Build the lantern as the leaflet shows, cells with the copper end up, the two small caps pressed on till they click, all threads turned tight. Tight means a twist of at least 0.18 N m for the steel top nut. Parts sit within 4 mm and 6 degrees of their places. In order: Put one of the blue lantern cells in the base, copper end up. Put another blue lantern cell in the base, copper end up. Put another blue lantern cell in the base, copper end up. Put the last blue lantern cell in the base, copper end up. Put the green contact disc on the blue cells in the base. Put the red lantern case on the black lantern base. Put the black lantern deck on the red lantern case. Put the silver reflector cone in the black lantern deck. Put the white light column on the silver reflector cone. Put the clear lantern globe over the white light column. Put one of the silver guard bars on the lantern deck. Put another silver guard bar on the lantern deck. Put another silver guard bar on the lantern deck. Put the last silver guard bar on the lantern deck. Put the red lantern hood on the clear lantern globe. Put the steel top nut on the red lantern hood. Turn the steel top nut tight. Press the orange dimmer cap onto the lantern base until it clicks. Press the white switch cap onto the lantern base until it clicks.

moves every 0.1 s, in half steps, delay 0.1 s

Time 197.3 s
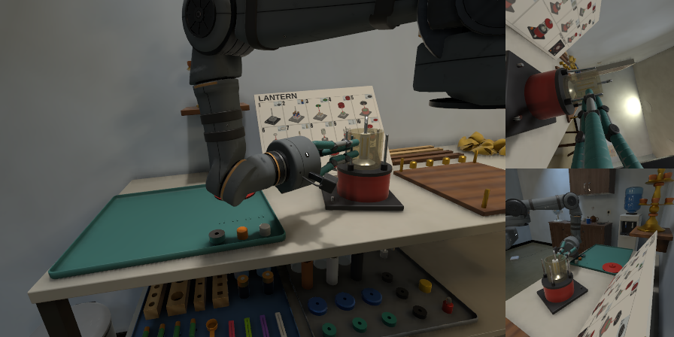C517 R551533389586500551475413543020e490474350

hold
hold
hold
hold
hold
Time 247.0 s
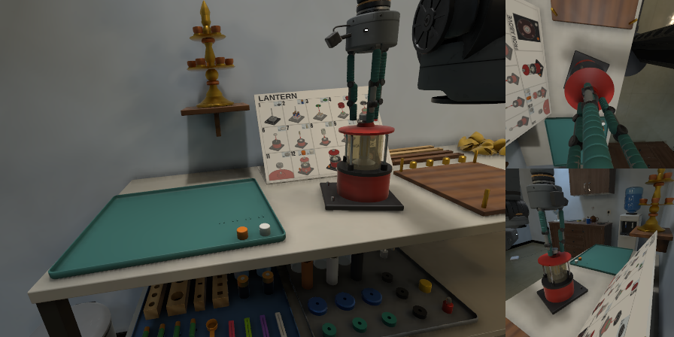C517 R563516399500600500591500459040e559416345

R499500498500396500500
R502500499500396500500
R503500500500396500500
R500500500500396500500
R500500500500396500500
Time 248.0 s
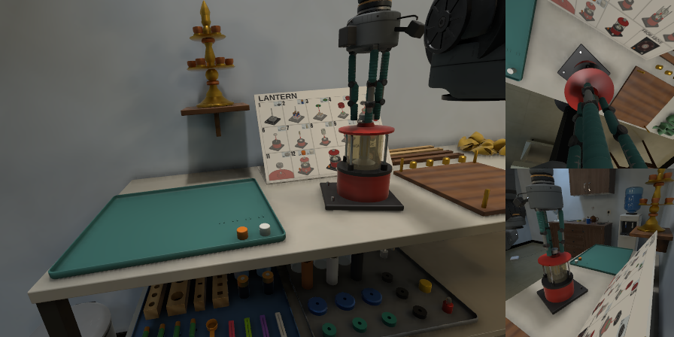C517 R563516399500600500515500599040e563415346

hold
R500500500500502500483
hold
hold
hold
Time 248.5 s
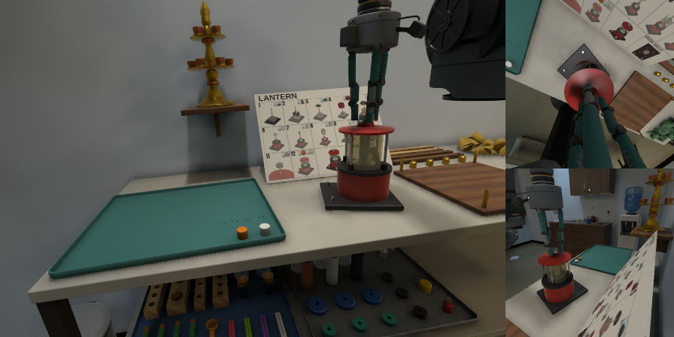C517 R563516399500600500516500599031e564415346

hold
hold
R497500500500506500492
R497500500500544500500
R497500500500584500500
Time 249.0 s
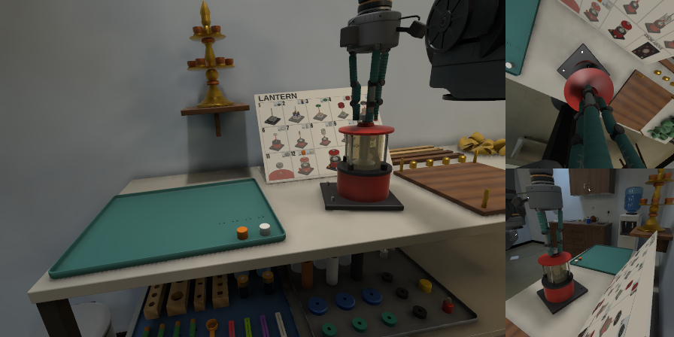C517 R563516399500600500537500593030e563415346

R497500500498604501500
R497500500498608501500
R497500500498606501500
R497500500500606500500
R497500500500608500500
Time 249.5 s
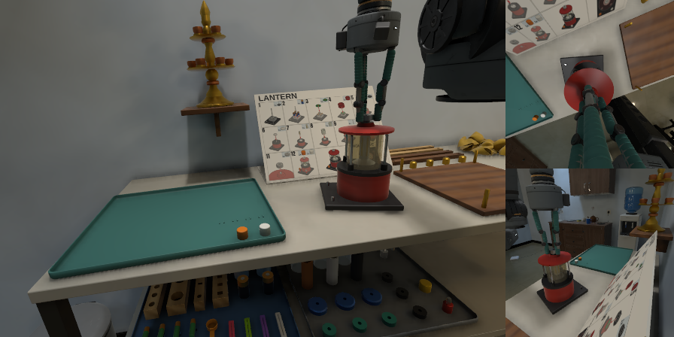C517 R563516399500600500596500529030e560416345

R497500500498608501500
R497500500498608501500
R497500500500608500500
R497500500501606502500
R497500500501606502500
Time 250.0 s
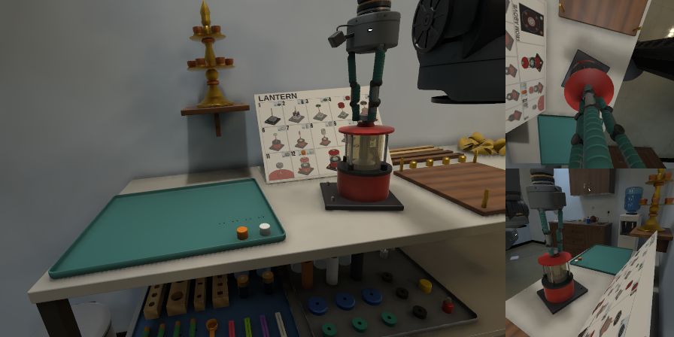C517 R563516399500600500576500435030e558417345

R497500500500608500500
R497500500498608501500
R497500500501608502500
R497500500501602502500
R497500500500566500500
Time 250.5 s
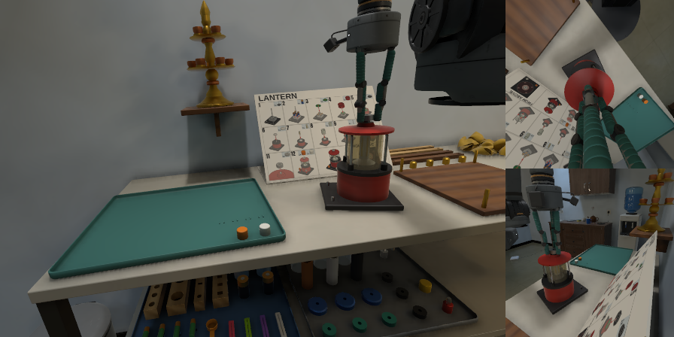C517 R563516399500600501491501400030e557418345

R497500500498528501500
hold
hold
R498500501500504500510
R498500501500504500509
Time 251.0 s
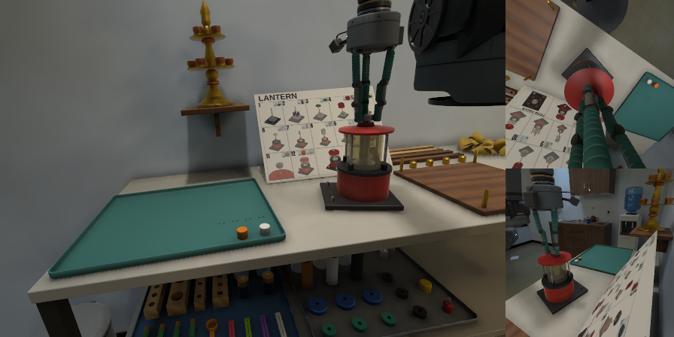C517 R563516399500600500480500402033e556418345

hold
hold
hold
hold
R499486498
